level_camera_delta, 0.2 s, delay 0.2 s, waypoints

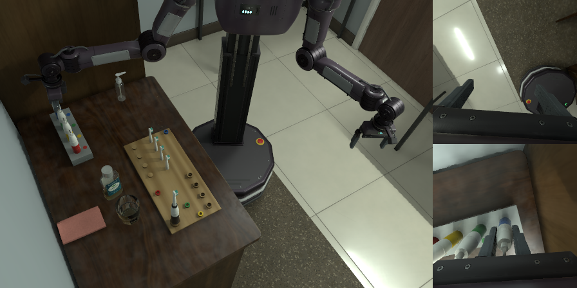R -540 1154 998, -13 99 -4, -36 -1 93, 26. L 660 1149 870, 0 100 0, -100 0 -4, 110. Base. Camera 1256, 6 80 59, 100 -7 0

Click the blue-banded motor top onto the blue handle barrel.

R500506500499501500511 L500499500500500500500 B500500500
